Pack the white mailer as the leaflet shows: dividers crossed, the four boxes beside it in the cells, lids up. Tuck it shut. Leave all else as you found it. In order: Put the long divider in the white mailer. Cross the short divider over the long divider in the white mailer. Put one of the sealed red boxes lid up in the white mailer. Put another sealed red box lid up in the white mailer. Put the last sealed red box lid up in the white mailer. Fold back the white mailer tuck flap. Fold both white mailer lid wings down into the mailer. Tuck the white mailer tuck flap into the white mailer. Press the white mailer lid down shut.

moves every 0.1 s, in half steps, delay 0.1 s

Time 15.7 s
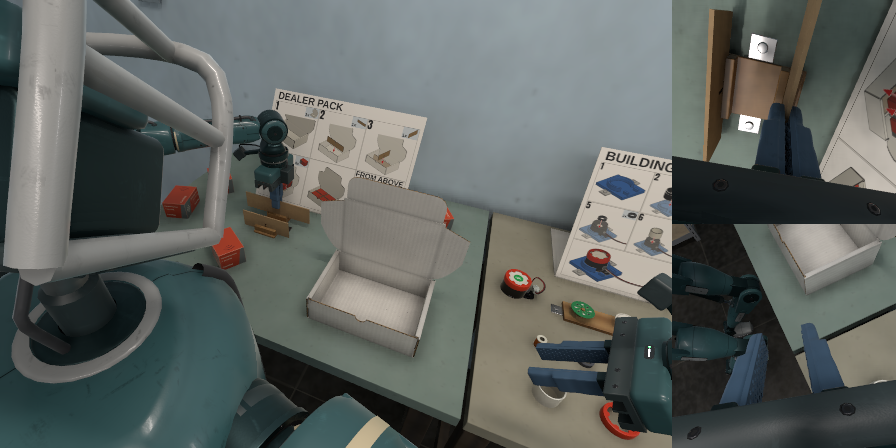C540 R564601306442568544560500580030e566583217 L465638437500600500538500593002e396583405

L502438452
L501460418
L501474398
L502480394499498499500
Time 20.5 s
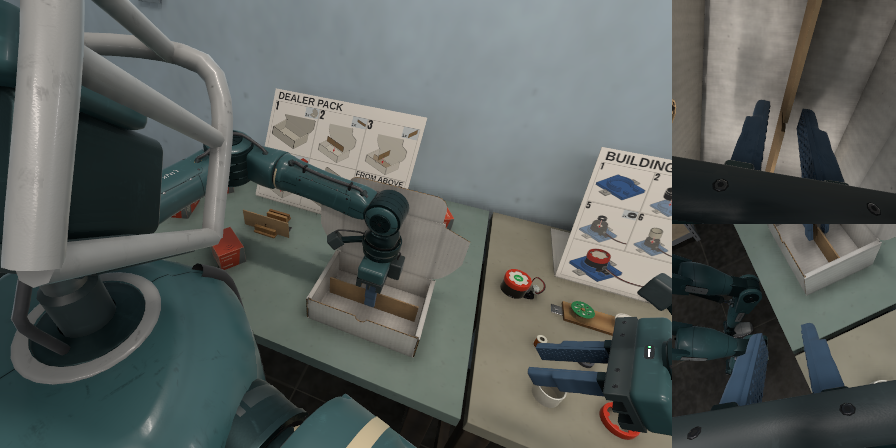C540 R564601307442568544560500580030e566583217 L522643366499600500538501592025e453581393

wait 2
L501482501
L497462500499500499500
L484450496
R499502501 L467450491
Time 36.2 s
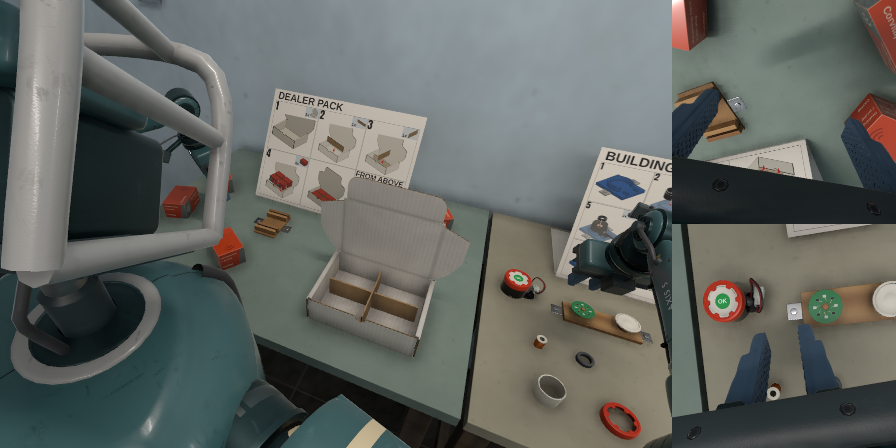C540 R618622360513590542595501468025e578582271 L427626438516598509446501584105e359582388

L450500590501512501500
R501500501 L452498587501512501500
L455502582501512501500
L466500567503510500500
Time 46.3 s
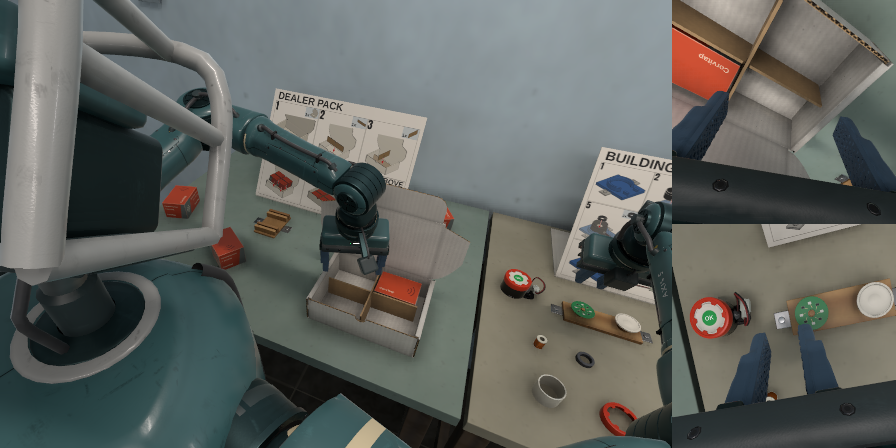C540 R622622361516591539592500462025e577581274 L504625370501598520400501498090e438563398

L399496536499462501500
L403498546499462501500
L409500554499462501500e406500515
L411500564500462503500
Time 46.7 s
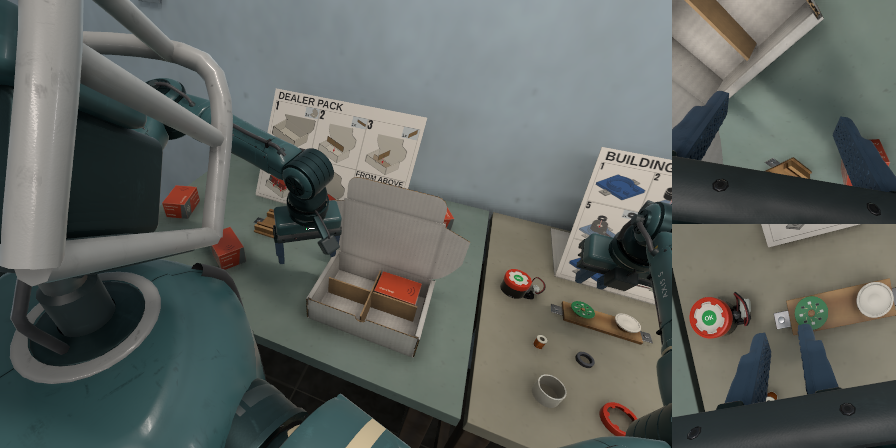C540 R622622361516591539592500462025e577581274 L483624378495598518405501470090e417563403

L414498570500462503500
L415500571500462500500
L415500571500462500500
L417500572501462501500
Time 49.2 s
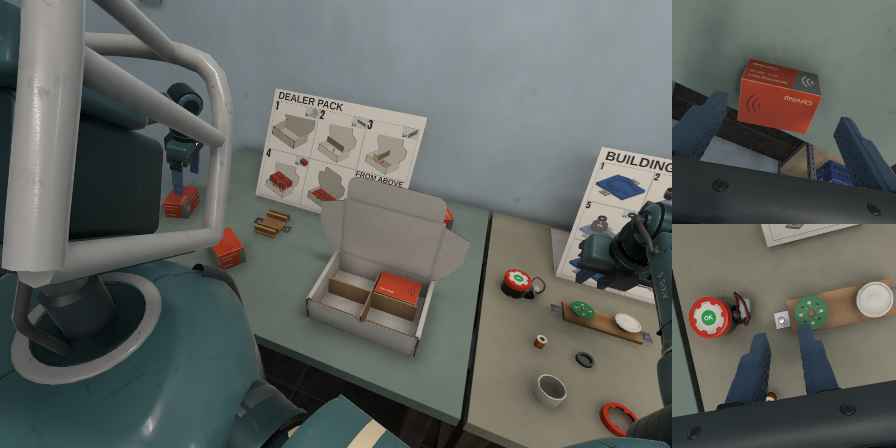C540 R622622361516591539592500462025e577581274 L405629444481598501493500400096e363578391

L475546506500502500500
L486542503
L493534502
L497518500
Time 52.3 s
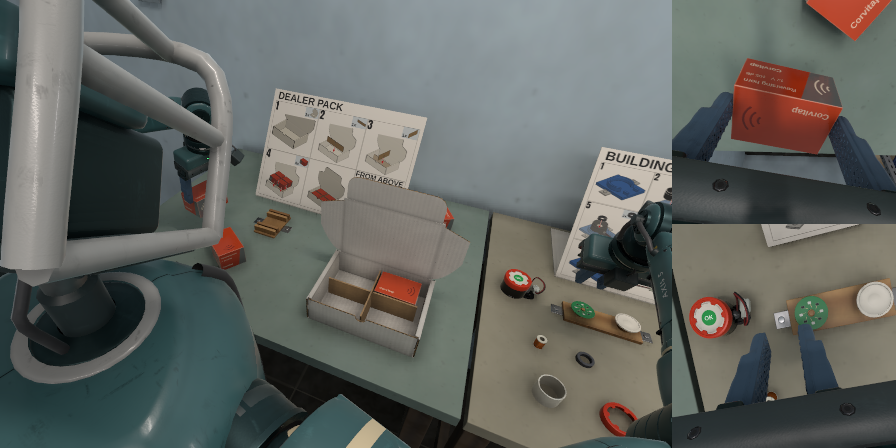C540 R622622361516591539592500462025e577581274 L427622422485598512438500422082e364576391

L575490436500536500500
L576488435500536500500
L575490433499536499500
L576490435499536499500
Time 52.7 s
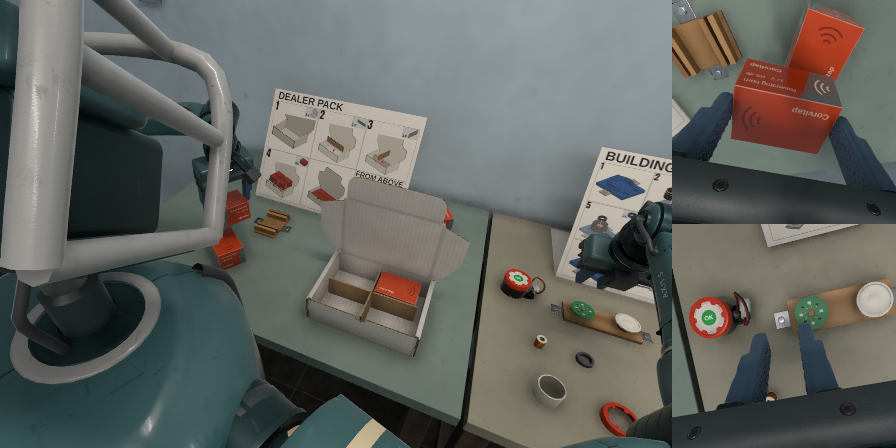C540 R622622361516591539592500462025e577581274 L446619406489598516417500444082e377569398

L576488435499536499500e573468520
L576488435500536500500e575466517
L575488436500536500500e581470514
L576490438499536499500e582474510
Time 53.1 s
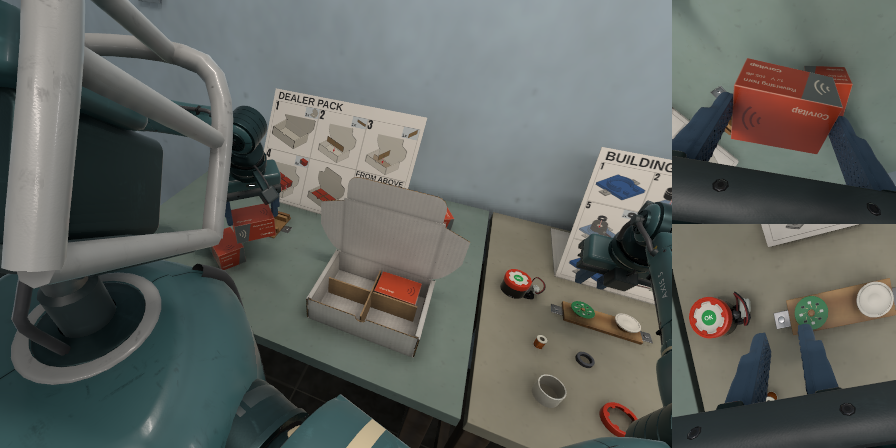C540 R622622361516591539592500462025e577581274 L462616392494598519405500469082e394563402

L578494442499536499500
L581498447500536500500
L584500456500536500500
L586504463499538499500
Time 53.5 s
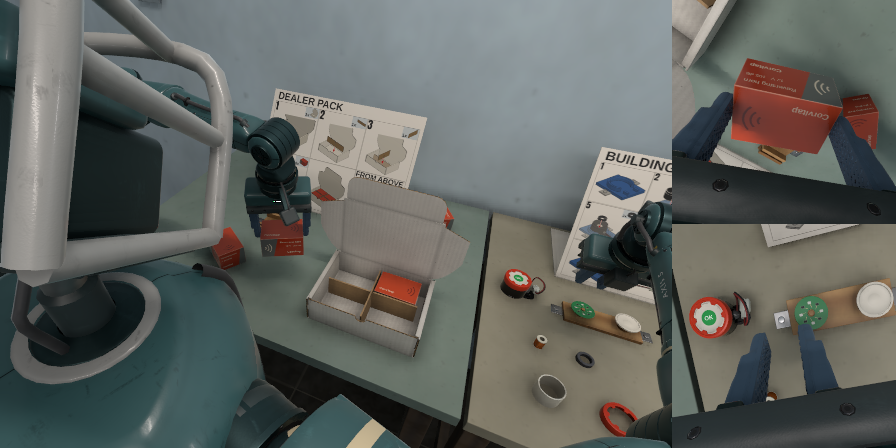C540 R622622361516591539592500462025e577581274 L478616381498598520400500493082e408559402

L587510470499536499500
L589514477500536500500e579502487
L592516485501536499500e573506484
L590518490500534497500e569512483
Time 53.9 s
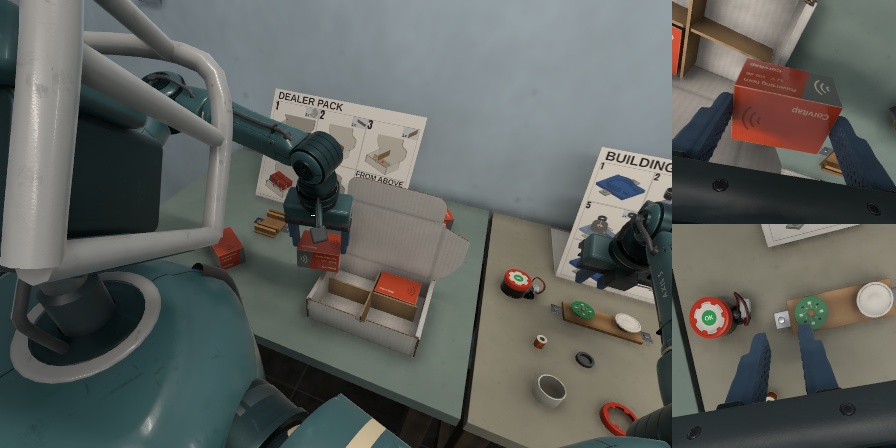C540 R622622361516591539592500462025e577581274 L497618375503598519402499521082e427560400

L572518494500526500500
L549512498500520500500
L525506499
hold
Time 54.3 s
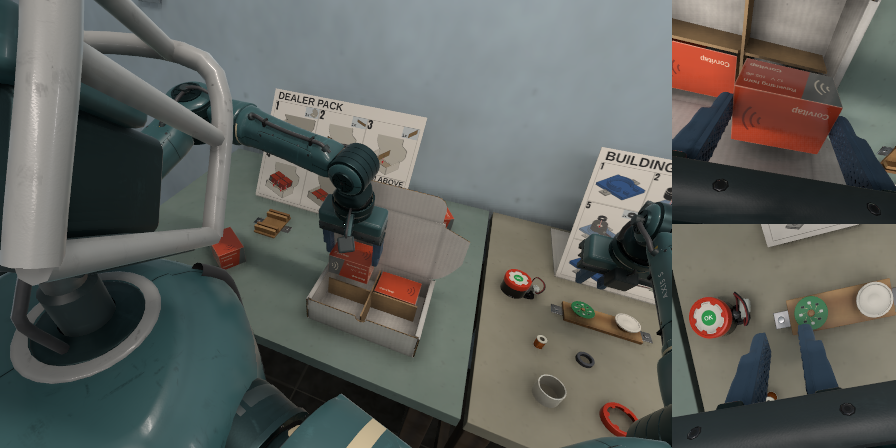C540 R622622361516591539592500462025e577581274 L511621374507598517408500538082e440562397

L500500503501500499500
hold
hold
L502516507
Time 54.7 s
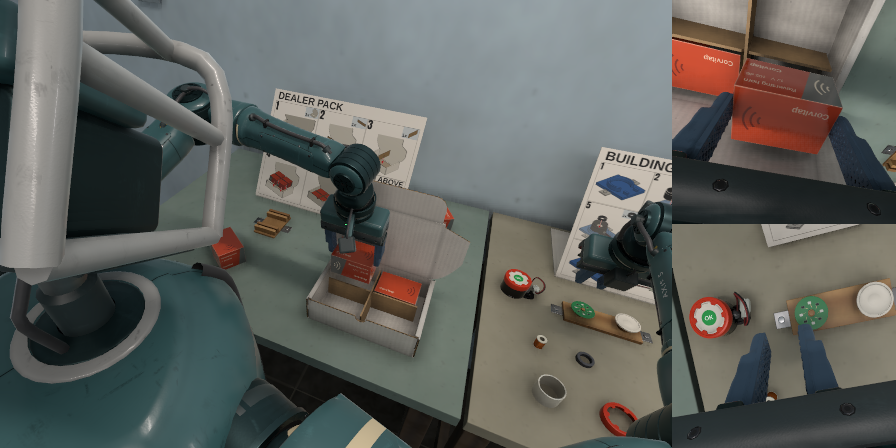C540 R622622361516591539592500462025e577581274 L511621374508598518408500539082e440563397

L505530515
L505536513
L503534506
L506530497
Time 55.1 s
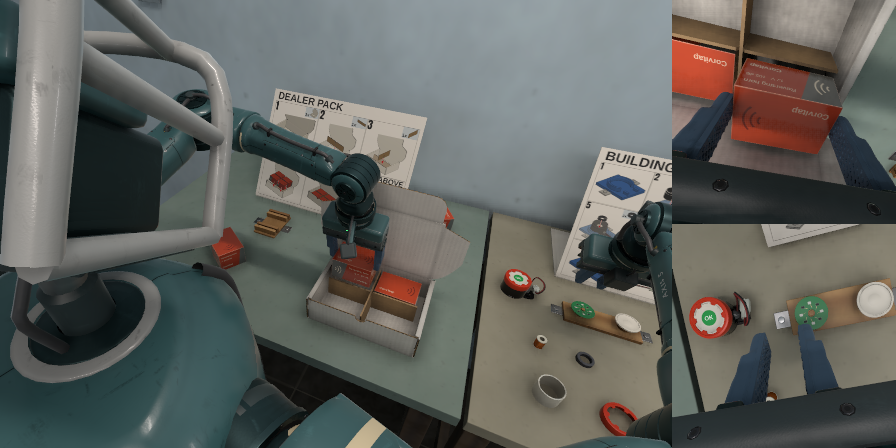C540 R622622361516591539592500462025e577581274 L512627376507598518408500538082e440566398

L510528496
L508528497
L504528498
L501522499
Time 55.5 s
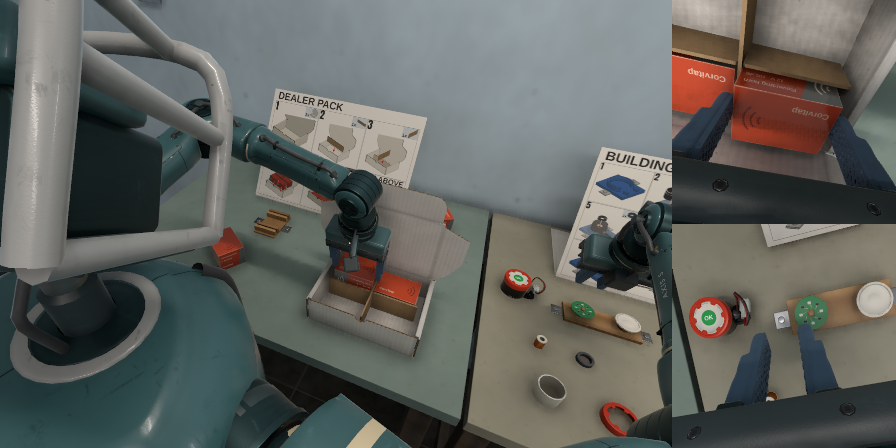C540 R622622361516591539592500462025e577581274 L514635376507598518408500538082e443570398

L499518499
L500510500
hold
hold
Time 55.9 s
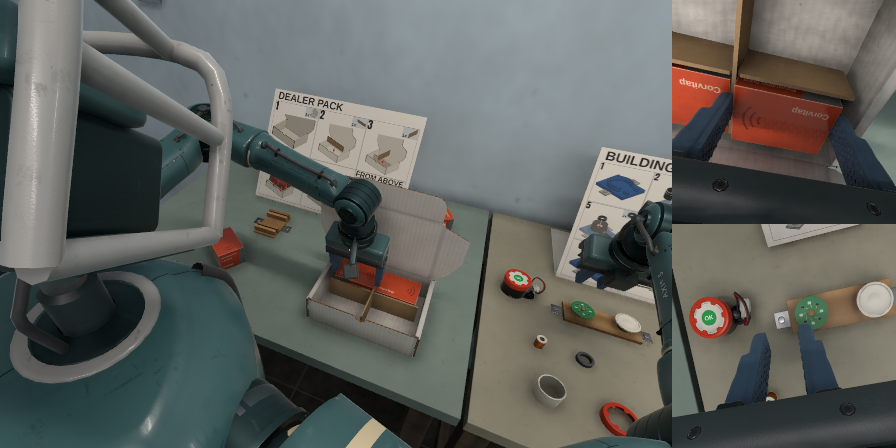C540 R622622361516591539592500462025e577581274 L514637376507598518408500538082e443572398

hold
L500500500500500500510
L500500500500500500508
hold
hold
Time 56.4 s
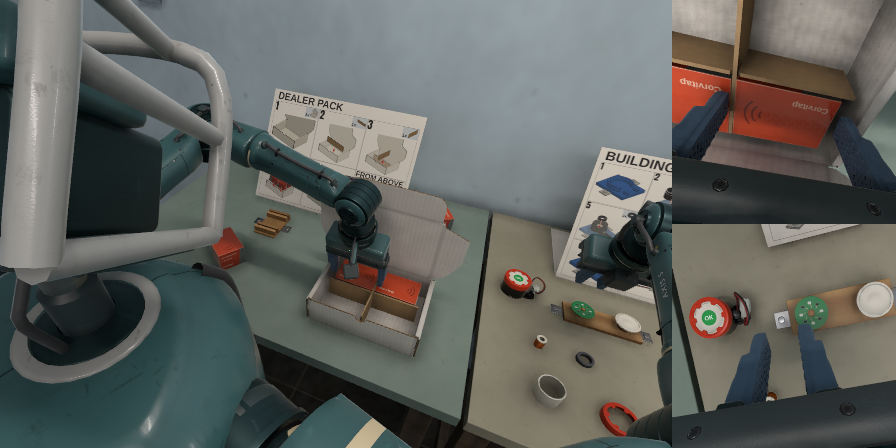C540 R622622361516591539592500462025e577581274 L514637376507598518408500538090e443572398

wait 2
L500482500
L497462500500502500500e494476497
L486454503500506500500e477468503
L469456506500512500500
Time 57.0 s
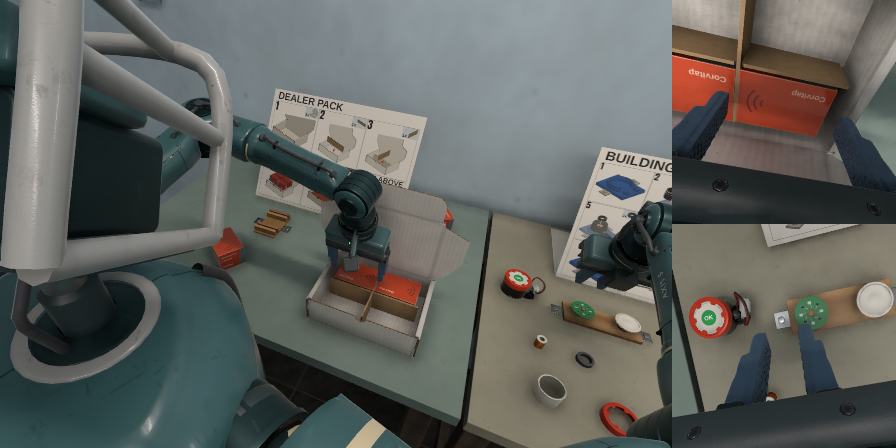C540 R622622361516591539592500462025e577581274 L513632376508598518408500540090e442569398

L441472515499516501500
L416490522499518501500
L403500523500518500500
L403500523500518500500
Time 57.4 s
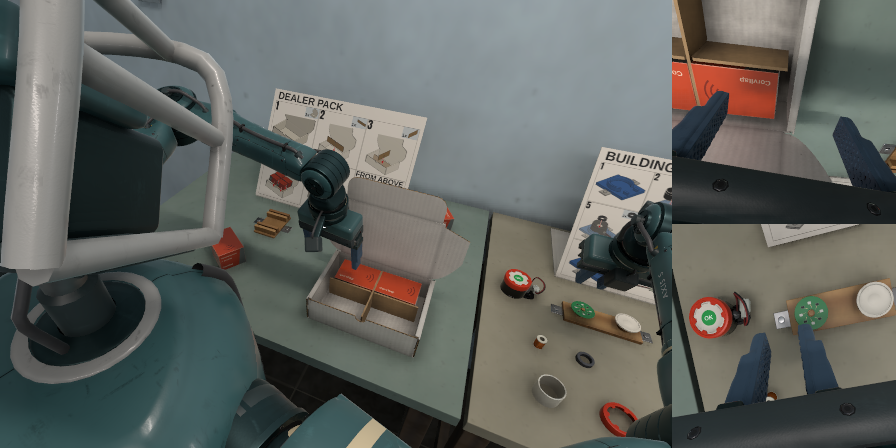C540 R622622361516591539592500462025e577581274 L499627379510598516414500551090e429566402

L403500523499518501500
L406500523499518501500e390506502
L403500523499520501500
L403500523500520503500
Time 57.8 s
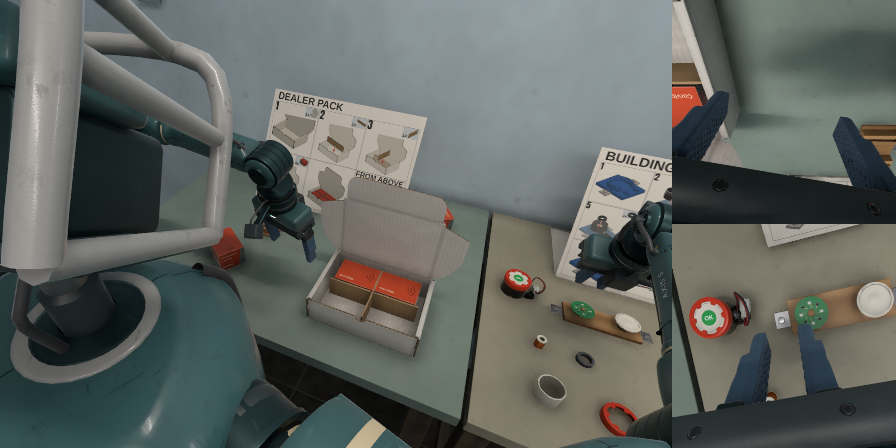C540 R622622361516591539592500462025e577581274 L478627385513598515422501562090e404568405

L403500523501518501500
L403500523500518500500
L403500523499518501500
L406500523500518503500
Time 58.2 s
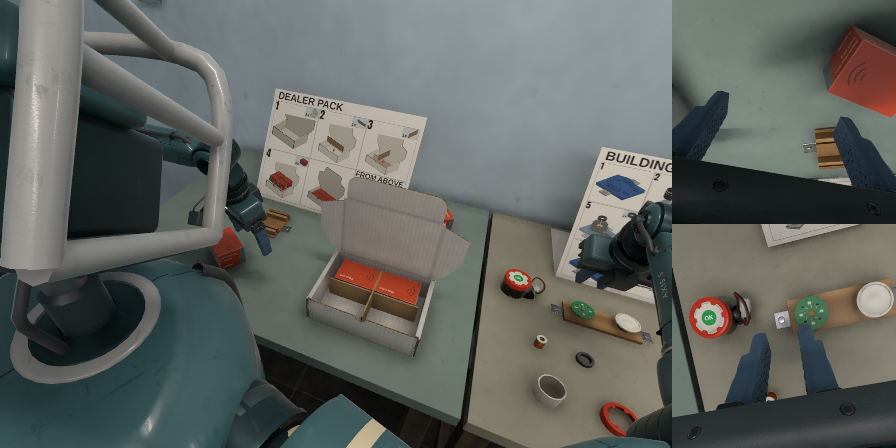C540 R622622361516591539592500462025e577581274 L456627390515598513432501573090e378573399

L407500522500518503500
L414500520500516500500
L434500517500512500500
L454500511500508503500
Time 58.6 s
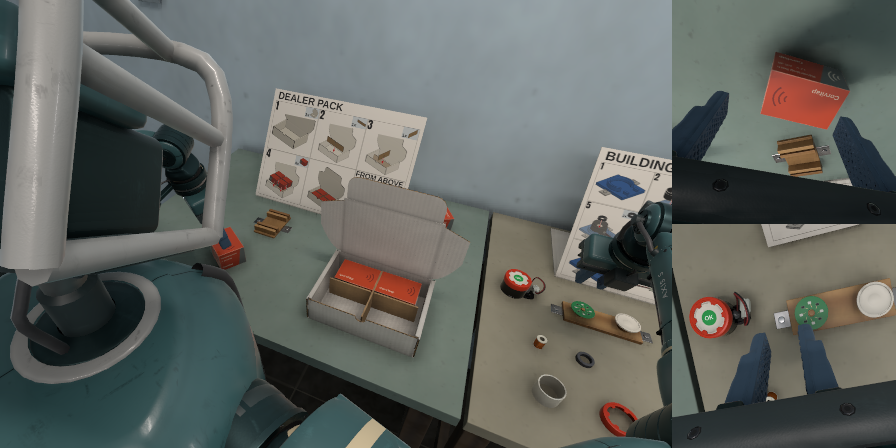C540 R621622361516591539592500462025e577581274 L436627394517598511443501582090e352583381

L477500506500504503500
L493500502
hold
hold
L512516511500500500515
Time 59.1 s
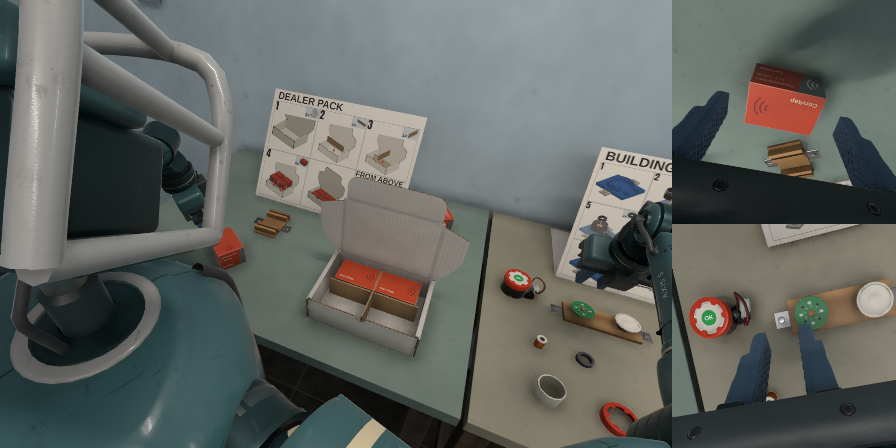C540 R622622361516591539592500462025e577581274 L432627395516598510444500583090e350584379

L522534521
L523544522
L519546518500502500500
L512540511
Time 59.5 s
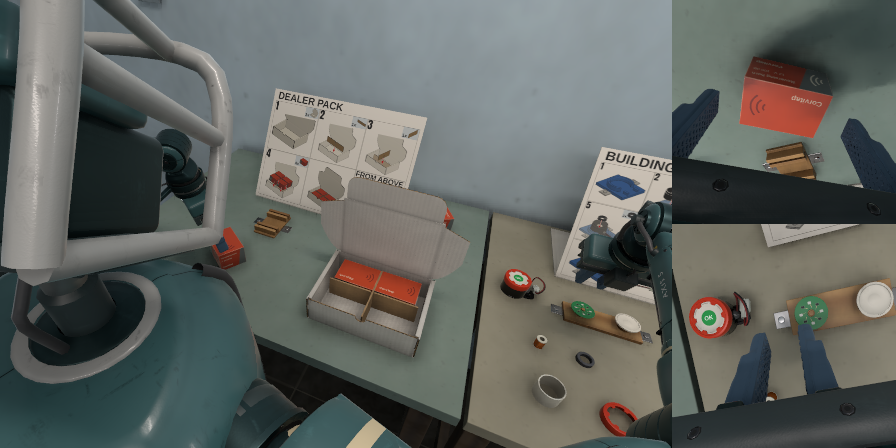C540 R622622361516591539592500462025e577581274 L436634399516598510444500583105e354583383

L506532506
L501518501
L500506500
hold
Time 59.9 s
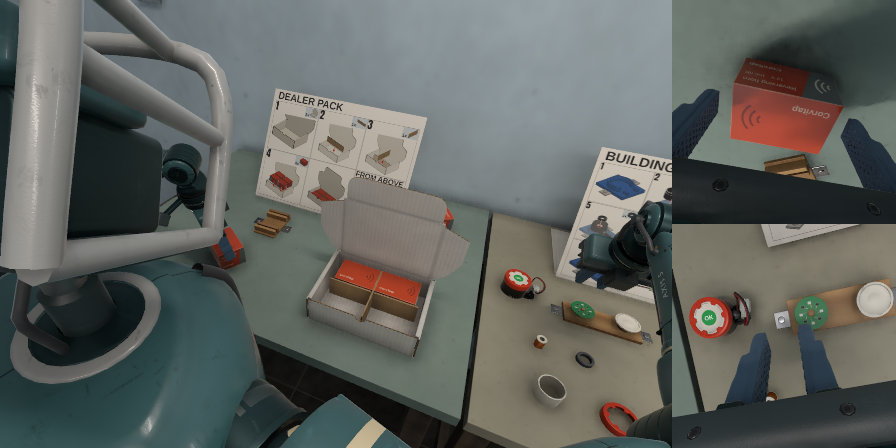C540 R622622361516591539592500462025e577581274 L438640400516598510445500583105e355583384

hold
L500500500500500500474
hold
hold
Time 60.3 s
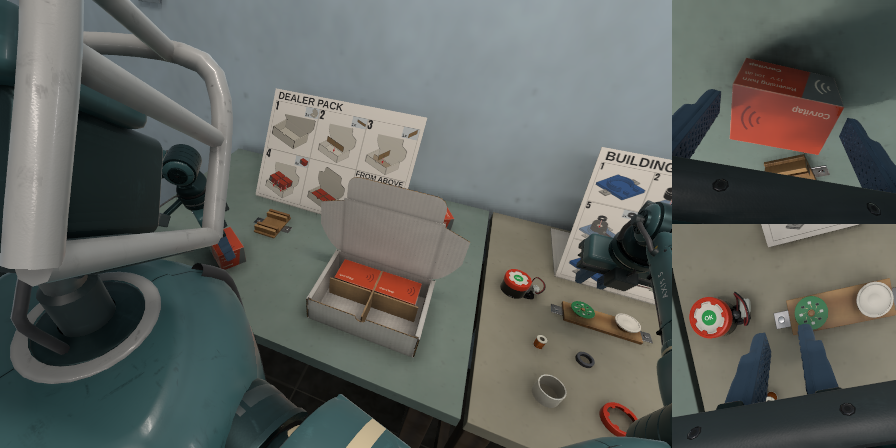C540 R622622361516591539592500462025e577581274 L438640400516598510445500583098e355584384

hold
hold
hold
hold
L500500500500500500495
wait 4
L500478500500498500500
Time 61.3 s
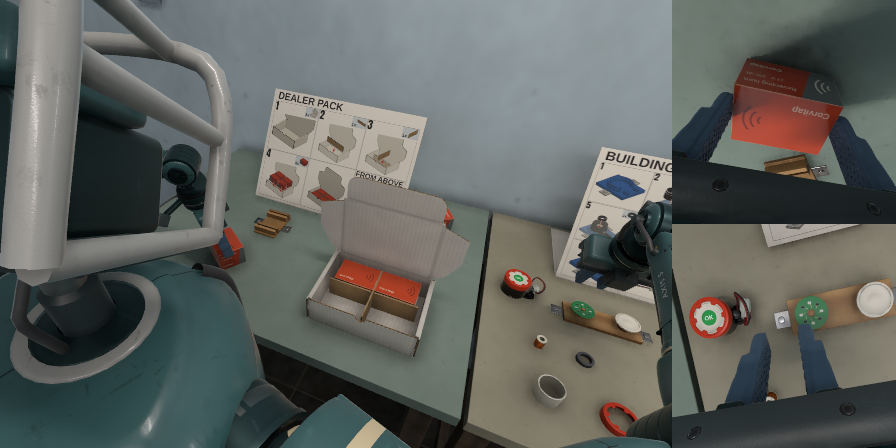C540 R622622361516591539592500462025e577581274 L438640400516598510445500583082e355584384

L506458497500494500500
L528452485500488500500
L555456469500484500500e555468544
L574460457500482500500e576456556
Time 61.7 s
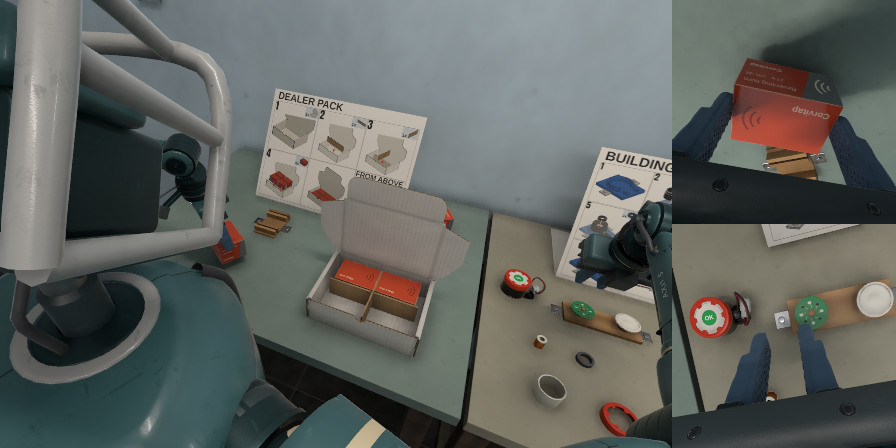C540 R622622361516591539592500462025e577581274 L440633399515598511441500581082e357582386

L581466450500480500500
L587472447500480500500
L588472449501480499500
L588472449500480497500e614454532
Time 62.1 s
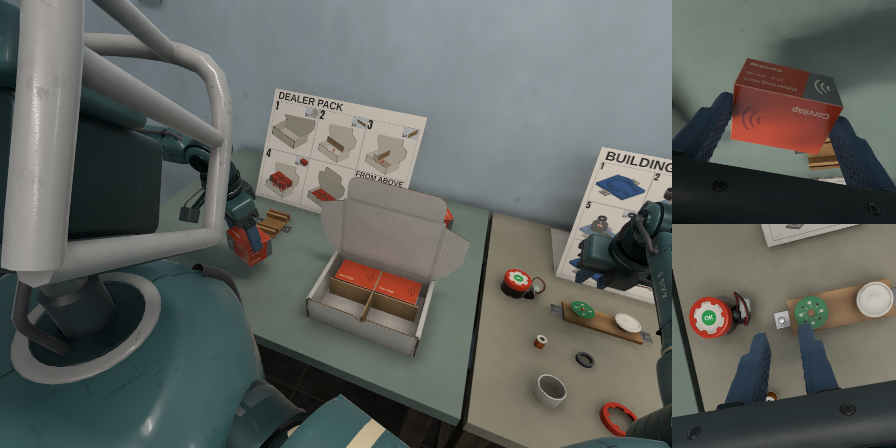C540 R622622361516591539592500462025e577581274 L457625389513598513430500571082e377572398

L585470449499480499500e619452517
L585472449499482499500e616456506
L588474449500480497500
L588484449501480499500
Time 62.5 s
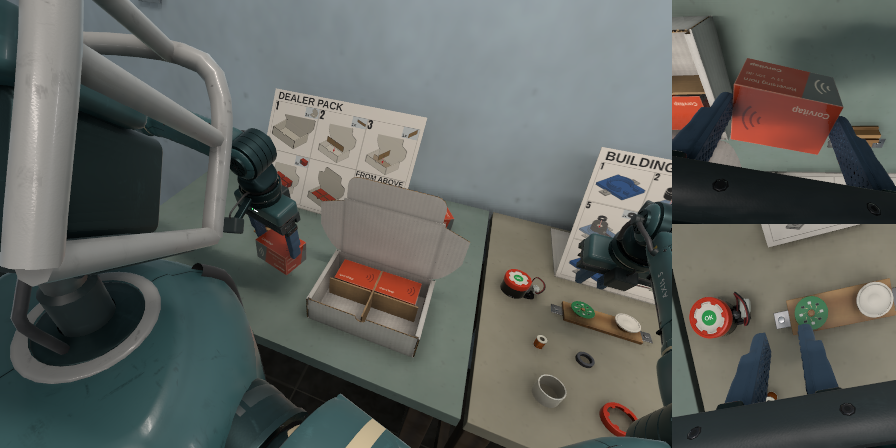C540 R622622361516591539592500462025e577581274 L479618376511598515419500558082e410560403

L587494447500480500500
L584508450499480499500
L578518453500482497500e598496470
L561522465501486499500e573496473
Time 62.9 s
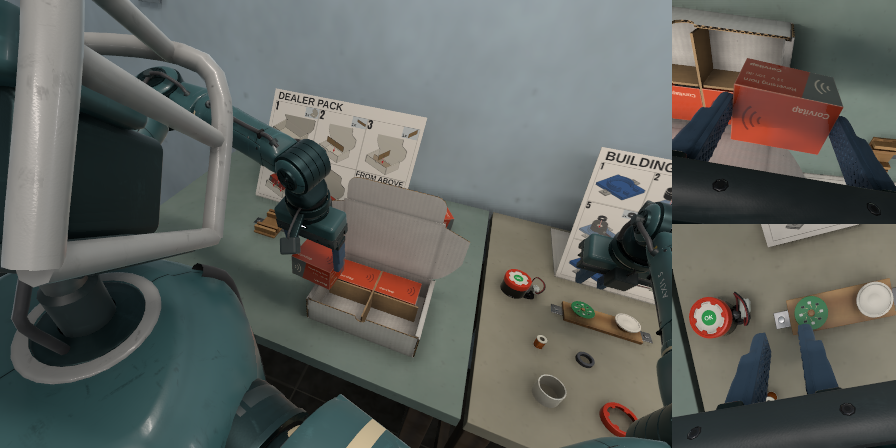C540 R622622361516591539592500462025e577581274 L498618364508598517411500545082e435557397

L542518476501490499500
L521512490
L506504497
hold
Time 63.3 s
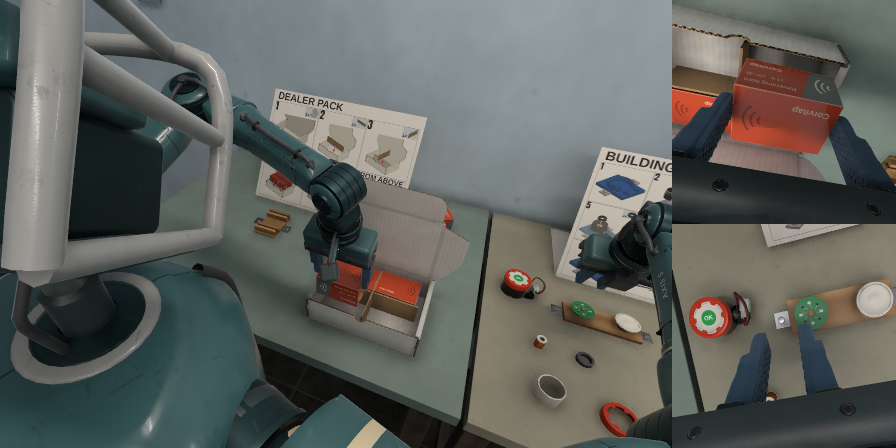C540 R622622361516591539592500462025e577581274 L505621360507598518408500539082e442558394

hold
L500516500
L500532500500498500500
L500538500
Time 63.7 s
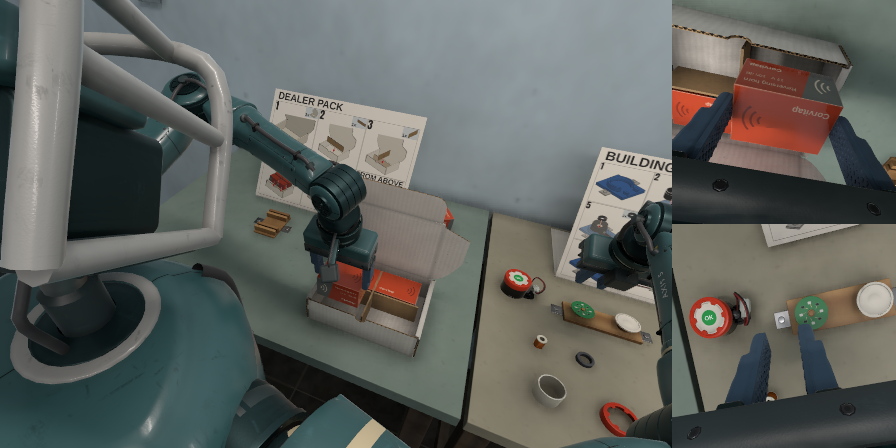C540 R622622361516591539592500462025e577581274 L505623360508598518408500539082e442558395

L501534501
L509530503
L511528505
L507528504
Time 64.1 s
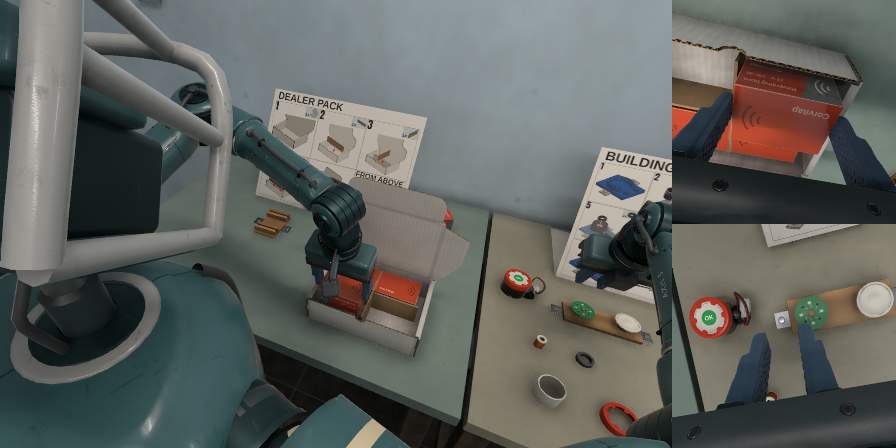C540 R622622361516591539592500462025e577581274 L506631360507598518408500538082e444563395

L504526501
L503522500
L500518500
hold
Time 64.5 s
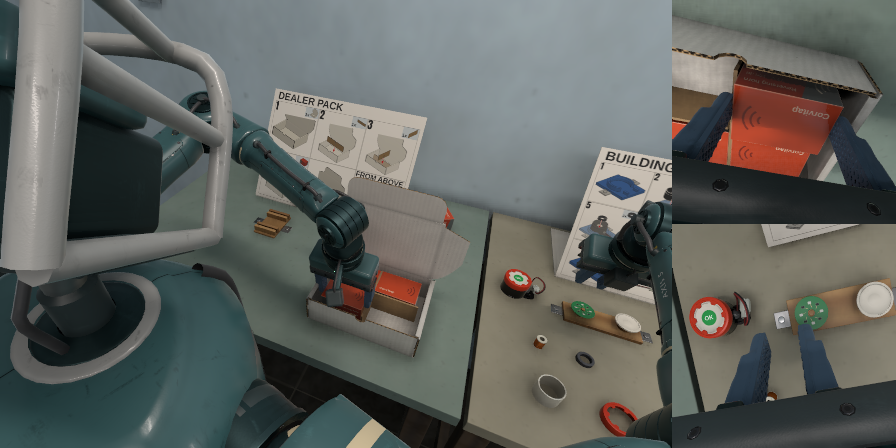C540 R622622361516591539592500462025e577581274 L507637361507598518408500538082e445566395

L500502500
hold
hold
L500500500500500500510
L500500500500500500508
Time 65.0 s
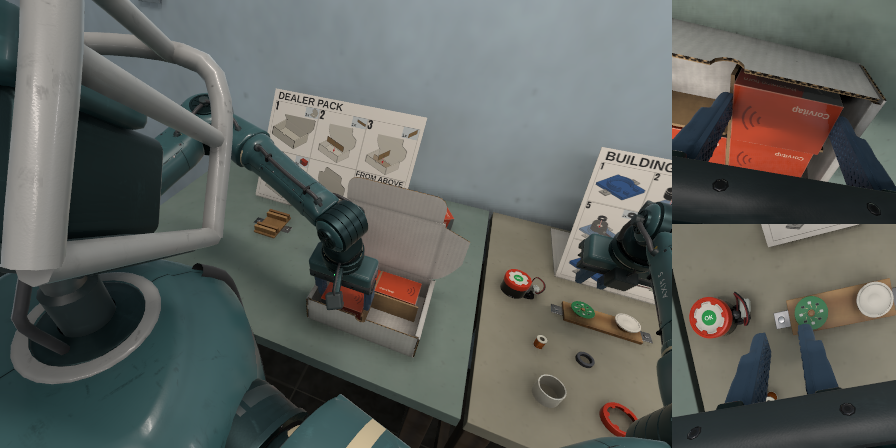C540 R622622361516591539592500462025e577581274 L507637361507598518408500538082e445566395

hold
hold
hold
hold
R500500500500500500540 L500484500
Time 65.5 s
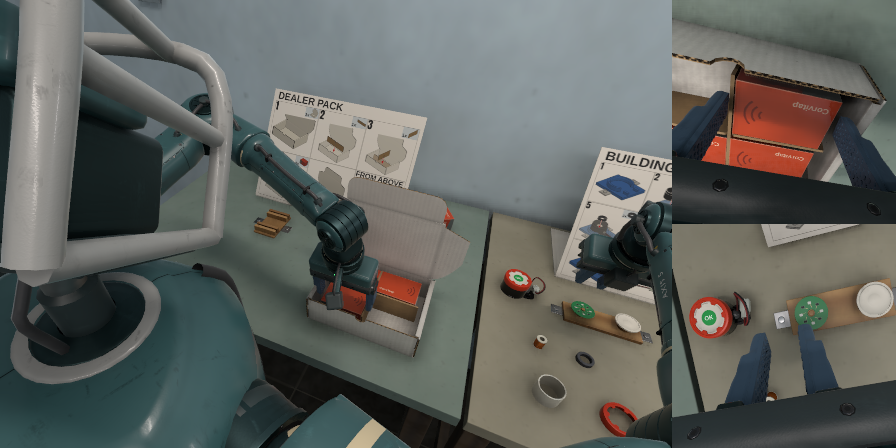C540 R622622361516591539592500462025e577581274 L507637361508598518408500538090e445566395

R500500500500500500540 L499468499
R500500500500500500540 L493458496e489472497
R500500500500500500540 L486456489e486468497
R500500500500500500539 L477456481
